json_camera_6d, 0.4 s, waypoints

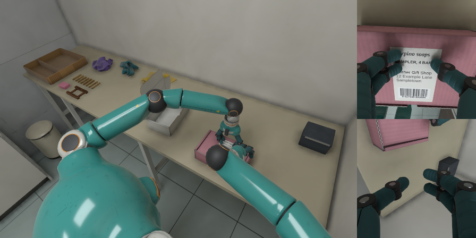R 250 151 731, 59 19 78, 34 -94 -3, 20, tips 0 -19 146, 12 18 147, -12 18 146. L 235 112 931, 11 67 74, 81 38 -46, 41, tips 0 29 145, 12 -29 146, -12 -29 146. Base. Camera 855, -10 -70 -71
{"right": {"position": [0.250, 0.151, 0.731], "rotation": [-0.731, -0.285, 0.620, 0.340, -0.940, -0.032], "gripper": 0.020, "thumb": [0.000, -0.019, 0.146], "index": [0.012, 0.018, 0.147], "middle": [-0.012, 0.018, 0.146]}, "left": {"position": [0.235, 0.112, 0.931], "rotation": [0.583, -0.642, 0.498, 0.805, 0.378, -0.457], "gripper": 0.041, "thumb": [0.000, 0.029, 0.145], "index": [0.012, -0.029, 0.146], "middle": [-0.012, -0.029, 0.146]}, "base": [0.000, 0.000, 0.000]}

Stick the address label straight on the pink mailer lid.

{"right": {"position": [0.251, 0.150, 0.732], "rotation": [-0.731, -0.285, 0.621, 0.339, -0.940, -0.032], "gripper": 0.020, "thumb": [0.000, -0.020, 0.146], "index": [0.012, 0.018, 0.147], "middle": [-0.012, 0.018, 0.147]}, "left": {"position": [0.217, 0.086, 0.911], "rotation": [0.574, -0.656, 0.491, 0.811, 0.372, -0.451], "gripper": 0.043, "thumb": [0.000, 0.031, 0.146], "index": [0.012, -0.030, 0.147], "middle": [-0.012, -0.029, 0.147]}, "base": [0.000, 0.000, 0.000]}
